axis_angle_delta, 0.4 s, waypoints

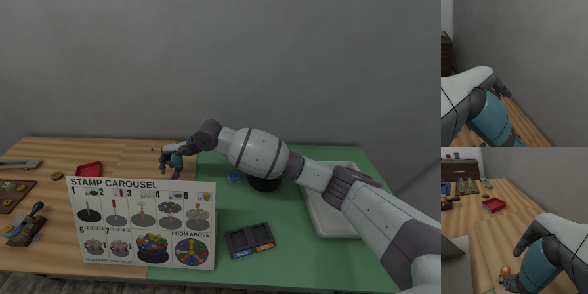R 639 85 101, -29 37 -88, 81 58 -2, 23, tips 22 28 153, 22 89 155, 8 54 92. L 536 504 559, 54 -55 -64, -69 -72 5, 83, tips 21 14 152, 22 -126 154, 8 -54 93. Base. Head -13 45. Camera 178 -18 678, 69 -16 -71, -22 -97 0

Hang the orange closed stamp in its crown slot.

right position: -1.1 1.4 -3.2; gripper: 1.2; thumb: -0.1 0.7 0.0; index: 0.1 -0.9 0.0; middle: 0.0 0.0 0.0
left position: 0.0 0.0 0.0; gripper: 8.4; thumb: 0.0 0.0 0.0; index: 0.0 -0.4 -0.2; middle: 0.0 0.0 0.0
base: 0.0 0.0 0.0
